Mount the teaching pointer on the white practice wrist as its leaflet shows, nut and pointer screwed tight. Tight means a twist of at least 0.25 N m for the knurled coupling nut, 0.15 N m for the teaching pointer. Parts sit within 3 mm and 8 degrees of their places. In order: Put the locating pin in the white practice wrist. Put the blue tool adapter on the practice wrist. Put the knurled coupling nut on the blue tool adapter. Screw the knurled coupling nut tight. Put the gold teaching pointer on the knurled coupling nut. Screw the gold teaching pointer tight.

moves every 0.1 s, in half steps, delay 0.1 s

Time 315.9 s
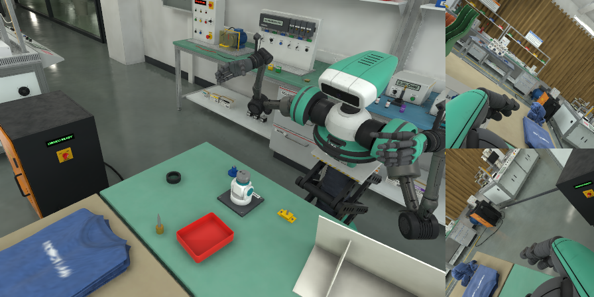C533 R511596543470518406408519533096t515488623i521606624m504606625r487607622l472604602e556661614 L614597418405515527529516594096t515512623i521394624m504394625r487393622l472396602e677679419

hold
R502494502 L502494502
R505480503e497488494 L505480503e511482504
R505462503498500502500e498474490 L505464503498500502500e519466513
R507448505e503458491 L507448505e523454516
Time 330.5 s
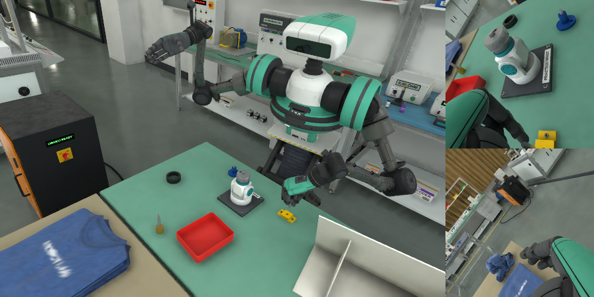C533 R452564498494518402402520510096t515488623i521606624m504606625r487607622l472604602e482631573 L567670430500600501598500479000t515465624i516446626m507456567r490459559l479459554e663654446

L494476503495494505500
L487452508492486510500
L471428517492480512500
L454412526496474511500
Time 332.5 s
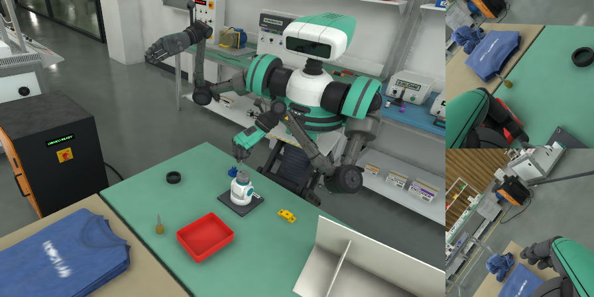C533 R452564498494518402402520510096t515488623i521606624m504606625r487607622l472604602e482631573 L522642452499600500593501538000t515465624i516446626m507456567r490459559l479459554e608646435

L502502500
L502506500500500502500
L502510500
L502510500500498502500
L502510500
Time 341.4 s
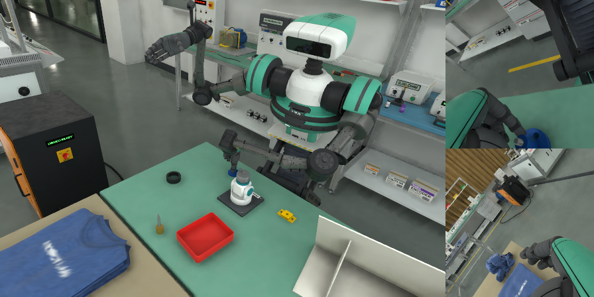C533 R452564498494518402402520510096t515488623i521606624m504606625r487607622l472604602e482631573 L520680490500600500479500402007t515469625i515437626m507457574r490460566l478461559e589636441

Lt501485495i502515495m500500497r500500497l501500497
Lt501483494i502515494
L500494502i502516495m500500497r500500497l501499497
L500482502m500500497r500500497
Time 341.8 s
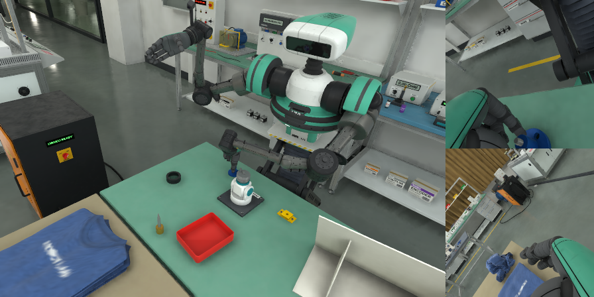C533 R452564498494518402402520510096t515488623i521606624m504606625r487607622l472604602e482631573 L520680490500600500479500402005t515468624i515439625m507456571r490460563l479461557e589636441

L500466500t502484495i503516495m500500497l500499498
L502454498m500500497r500500497l500500498
L502450500
L500454500m500500497r500499497l500499498
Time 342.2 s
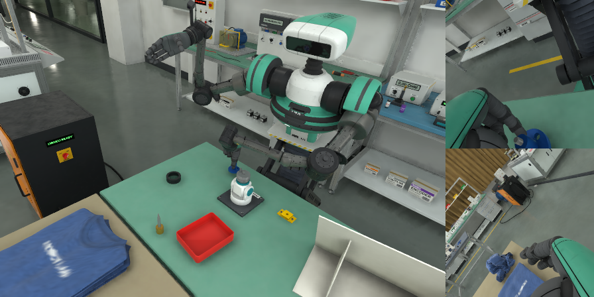C533 R452564498494518402402520510096t515488623i521606624m504606625r487607622l472604602e482631573 L520674490500600500479500402005t514468624i516438626m507456568r490460560l479460554e588635441

L500468500
Lm500500497r500499498l500499498
hold
hold
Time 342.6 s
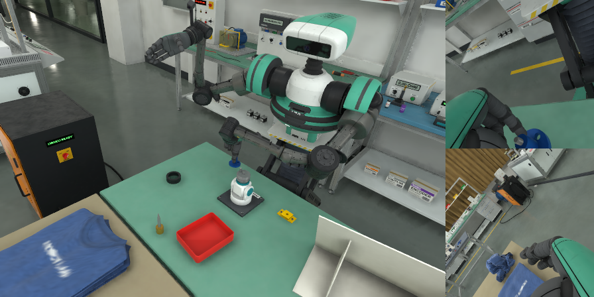C533 R452564498494518402402520510096t515488623i521606624m504606625r487607622l472604602e482631573 L520667490500600500478500402005t514468624i516438626m507456564r490459557l478459552e588632440

L502484498501486508500t503484495m500499499r500499499
L503468493503468516500
L507450484504450524500
L510440478507440529500
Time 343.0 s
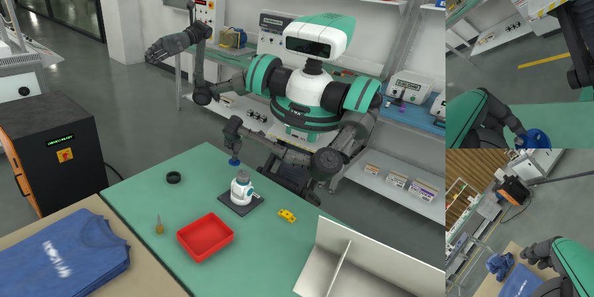C533 R452564499494518402402520510096t515488623i521606624m504606625r487607622l472604602e482631573 L520663489493600501493500400006t515468624i516438626m507455563r490458556l478458551e595634435

L511436470509434527500
L510438464512430520500e580504460
L509440456514428512500
L508444450515428505500
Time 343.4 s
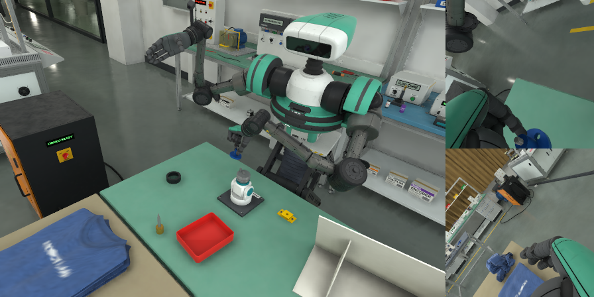C533 R452564498494518402402520510096t515488623i521606624m504606625r487607622l472604602e482631573 L521652483477597499534507406006t515468624i516438626m507455563r490458556l478458551e608636428

L508448444514428502500
L508452440514426502500
L509456435514426502500
L509464434514426502500
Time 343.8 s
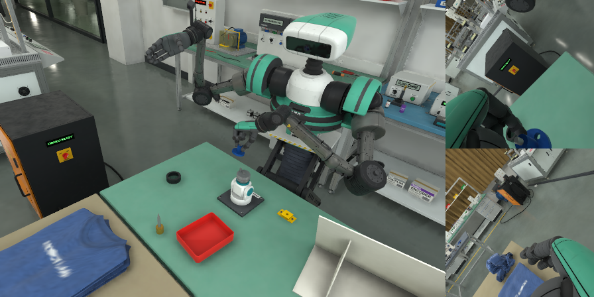C533 R452564498494518402402520510096t515488623i521606624m504606625r487607622l472604602e482631573 L523641472475597497575517437006t515468624i516438626m507455563r490458556l478458551e619634423

L508474430515428493500
L508488430516430485500
L505502438513438481500
L504516451511448482500
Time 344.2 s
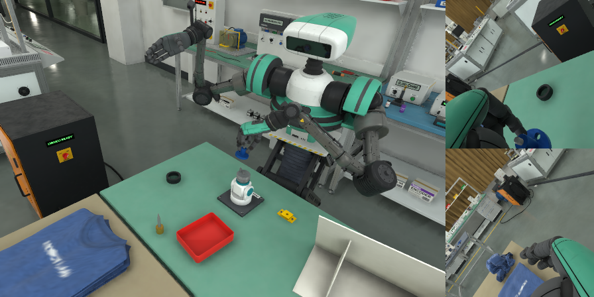C533 R452564498494518402402520510096t515488623i521606624m504606625r487607622l472604602e482631573 L525635457481598496597518484006t515468624i516438626m507455563r490458556l478458551e624632421

L501522469507460484500
L501524482506468487500t504484496i502517494r500499499
L501518492504478489500
L501512496501486494500
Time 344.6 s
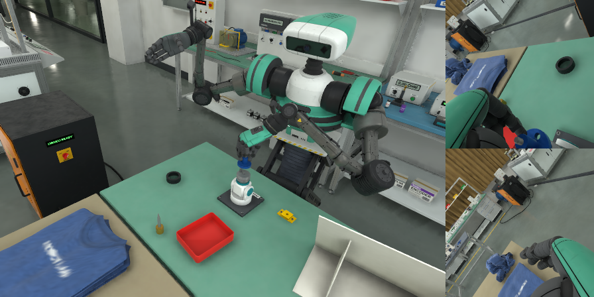C533 R452564498494518402402520510096t515488623i521606624m504606625r487607622l472604602e482631573 L526639450492600499598508516006t515468624i516438626m507455563r490458556l478458551e622632421

L500506498
hold
Lt501484495
hold
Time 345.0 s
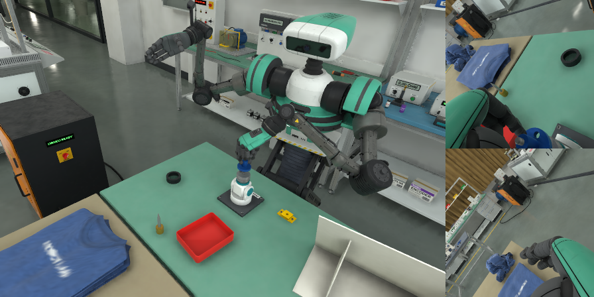C533 R452564498494518402402520510096t515488623i521606624m504606625r487607622l472604602e482631573 L526641449495600499597505522006t517468625i516439626m507455563r490457556l478458551e621632422

hold
L500500502500504498500
L500502500501510496500
L500504500501512496500
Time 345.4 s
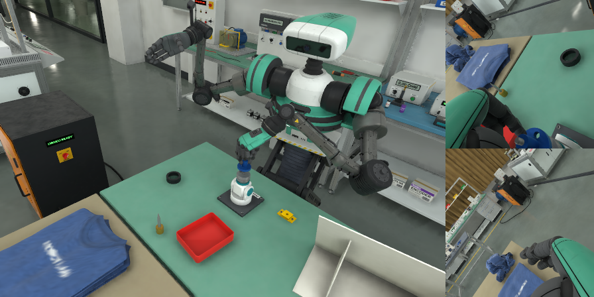C533 R452564498494518402402520510096t515488623i521606624m504606625r487607622l472604602e482631573 L526641449496600499598504521006t517468625i516439626m507455563r490457556l478458551e620632422

L500502498499512496500
L500502498499512496500
L500502500500512498500
L500506500500508498500t500484495
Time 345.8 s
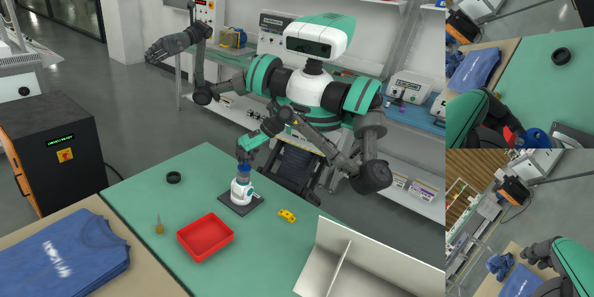C533 R452564498494518402402520510096t515488623i521606624m504606625r487607622l472604602e482631573 L526642449499600500599501512006t517468625i516439626m507455563r490457556l478458551e620632422

L500510500
L500512502
L500510502
L500510500
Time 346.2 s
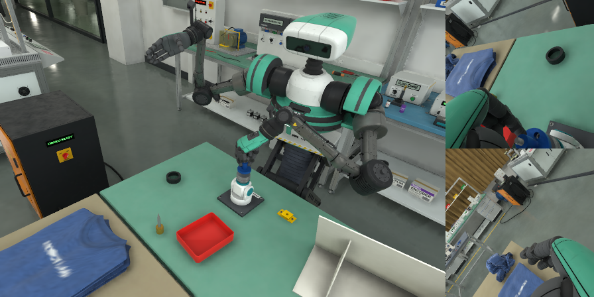C533 R452564498494518402402520510096t515488623i521606624m504606625r487607622l472604602e482631573 L526644449500600499600500509006t516468625i516438626m507455563r490457556l478458551e621632422

L500510500
L502512500
L502510500
L500510500
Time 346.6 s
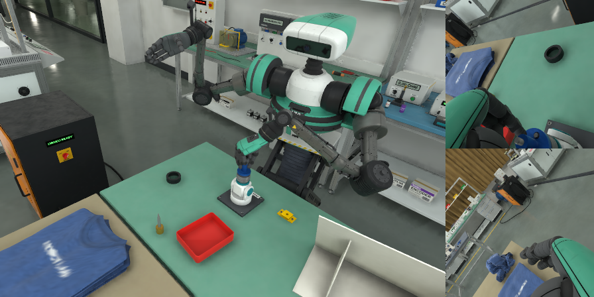C533 R452564498494518402402520510096t515488623i521606624m504606625r487607622l472604602e482631573 L526646449500600499600500509006t516468625i516438626m507455563r490457556l478458551e622633422

L500510500
L500508500
L500498500
hold
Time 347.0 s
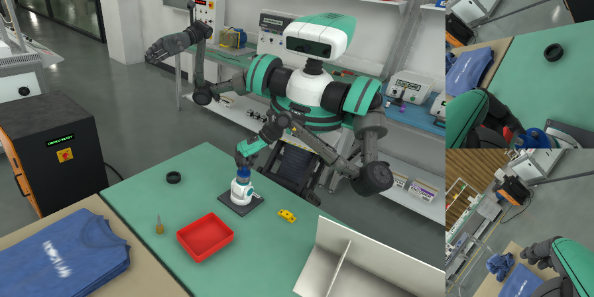C533 R452564498494518402402520510096t515488623i521606624m504606625r487607622l472604602e482631573 L526648449499600499600501509006t516468625i516438626m507455563r490457556l478458551e622634422

L500500500
hold
hold
hold
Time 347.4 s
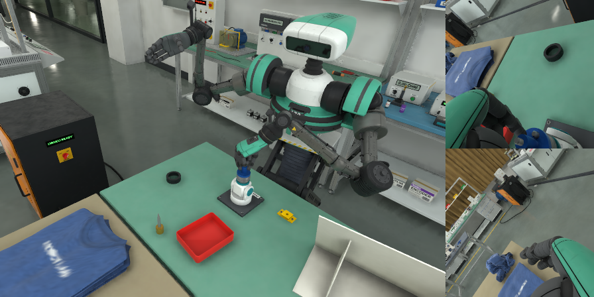C533 R452564498494518402402520510096t515488623i521606624m504606625r487607622l472604602e482631573 L526648449500600499600500509006t516468625i516438626m507455563r490457556l478458551e622634422

R500502500502500502500 Lt501485495i503516494
R503520493508498513500t500506501i500494501m500494500r500494500l500496502 Lt500493498i501508498
R506544487517494528500t500511501i500489501m500488500r500488500l500491504 Lt500501500i499500500
R507572481528488544500t500512501i500488501m500488500r500488500 Li499499500
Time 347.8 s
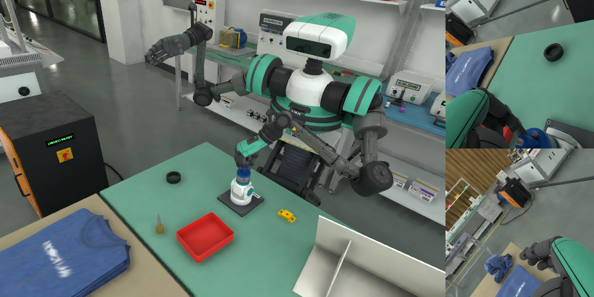C533 R453567498494522403401513509096t515492624i521601625m504603625r488603622l472602604e483632573 L526648449500600499600500509007t515468625i516438626m507455563r490457556l478458551e622634422

R508590476538484554500t500506500i500495500m500495500r500495500 L502498502t500501500i500498500
R508598474541480558500r500496500l500497502 L502488500t500502500i500498500
R510598476541476558500t500507501i500497500m500498500 L502474498498500502500t500503500i500497500
R510600476540472556500t500502500i500499500r500498500 L509462492494498513500t500508499i500492499m500499503r500501502l500501501
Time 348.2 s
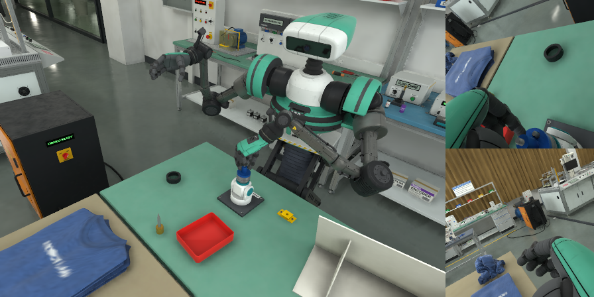C533 R454586493493544411403475495079t515500624i521593626m504595625r488593622l472595607e493646575 L526646449500600499600500509010t515470625i515435626m507455563r490457556l478458551e622634422

R508600476542470554500t500505500i500499500m500499500e556528543 L521456480488492526500i500494499m500500505r500502506l501502505
R508600476543466549500t500510500i500496500m500498500 L543456454485486541500m499500506r500501504l500501504
R510600476543462547500t500498500i500499500 L561458432482480550500m499500506r500501507l500501503
R510600476542458545500 L573466416485478533500m500501505l500500502
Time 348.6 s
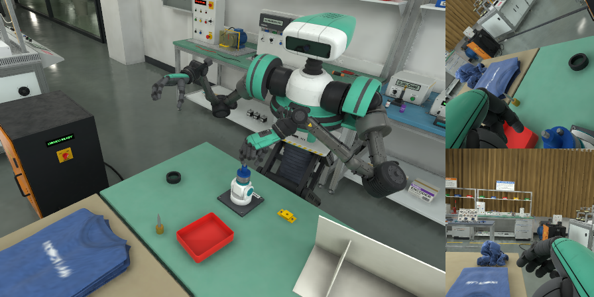C533 R455609489491566426423448463067t515509625i521590626m504592625r488592622l472594608e504653583 L531637442479597490596523515020t515477624i515429625m506455569r490459560l478460555e632633421

R508602476542456543500i500502500 L573474408494476511500m500501504r500501504
R504602477543452539500 L570480403498474500500i500501500m500501503r500500502l501500502
R504604475543450535500 L568484401498474498500
R506602475542448533500 L570488401494474501500t500499500l500500502
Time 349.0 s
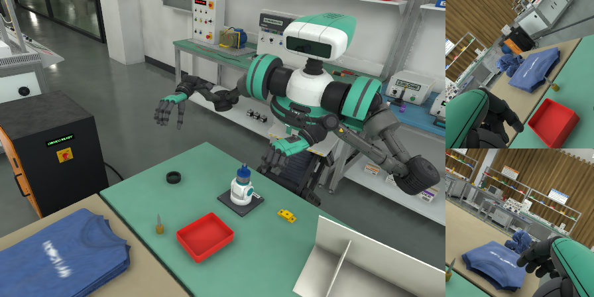C533 R457630484490584446458447426074t515503625i521591626m504591625r488592622l472594608e506649591 L546632423472594480590533529020t515478624i515429625m506457574r490460566l479460557e656629423

R510604474544446529500 L573492404492474501500e590446525
R510602474543444525500 L565496418492476501500
R508600474542444521500 L553498430494482501500l500500501
R506588479537450516500 L538502449496486503500
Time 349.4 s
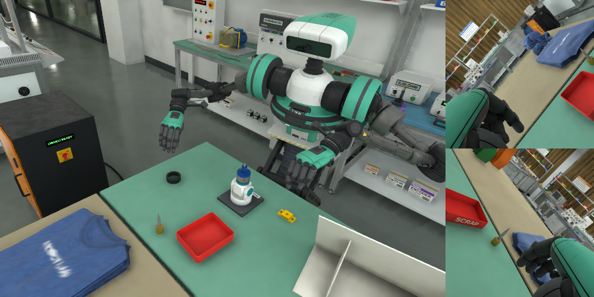C533 R459655479489596473505473404074t515502625i521591626m504591625r488592622l472594608e493635590 L561630403475592470582536543019t515477624i515429625m506457574r490460566l478460559e676617428

R503572481530460511500 L526504465499490504500
R504552485522470508500 L513502481
R504534489515478505500 L505500493
R503516493509488503500
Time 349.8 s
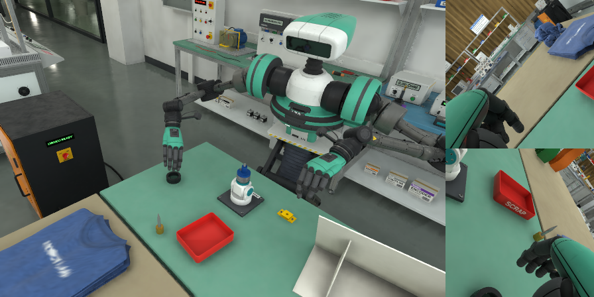C533 R459667477487598487528491404074t515502625i521591626m504591625r488592622l472594608e487632583 L565630398475591469580538547019t515477624i515429625m506457574r490460566l478460559e680613431

hold
hold
hold
R494514503507500493500
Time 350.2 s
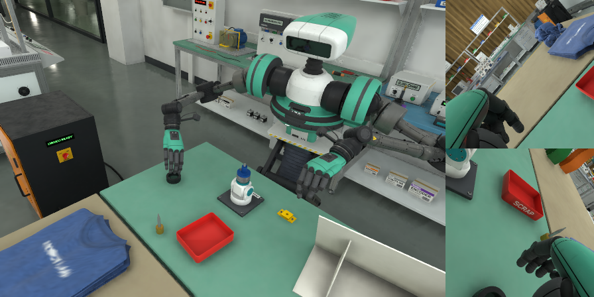C533 R460668476487599489531493405074t515502625i521591626m504591625r488592622l472594608e486633580 L565630398475591468580538547019t515477624i515429625m506457574r490460566l478460559e680613431

R489532504514500485500
R484548503515500481500
R488556502513500483500
R492550501508500490500
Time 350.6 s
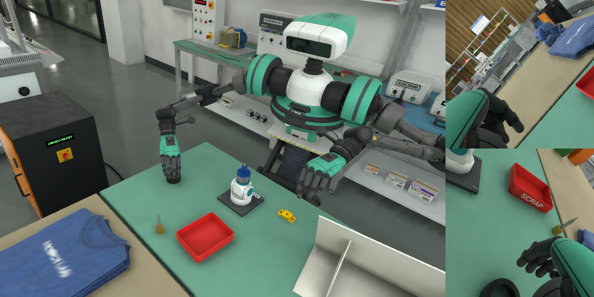C533 R458676477497600497530498405074t515502625i521591626m504591625r488592622l472594608e486635576 L565630398475591468580538547019t515477624i515429625m506457574r490460566l478460559e680613431

R496538501
R498524500502500500500
R500516502
R500508500
